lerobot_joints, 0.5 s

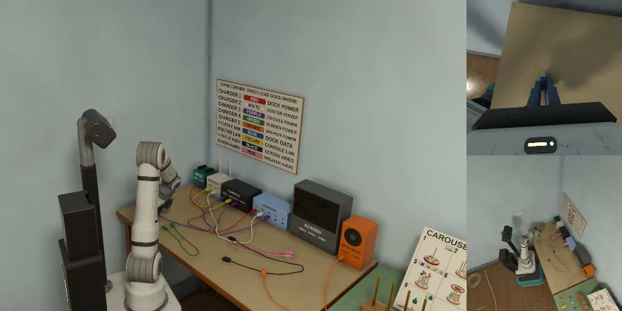R joints -55 13 121 37 40 -93, 252 432 22, -21 38 -90, 87 50 1, 13. Torso joints 282. Base. Camera -265 -1194 970, 46 81 -36, 87 -49 3
{"j1.pos": -55.3, "j2.pos": 13.2, "j3.pos": 120.8, "j4.pos": 37.5, "j5.pos": 40.2, "j6.pos": -92.6, "grip.pos": 12, "t1.pos": 281.7, "forward.pos": 0.0, "left.pos": 0.0, "turn_left.pos": 0.0}

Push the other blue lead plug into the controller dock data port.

{"j1.pos": -56.2, "j2.pos": 8.7, "j3.pos": 108.2, "j4.pos": 25.1, "j5.pos": 47.1, "j6.pos": -61.0, "grip.pos": 6, "t1.pos": 281.9, "forward.pos": 0.0, "left.pos": 0.0, "turn_left.pos": 0.0}
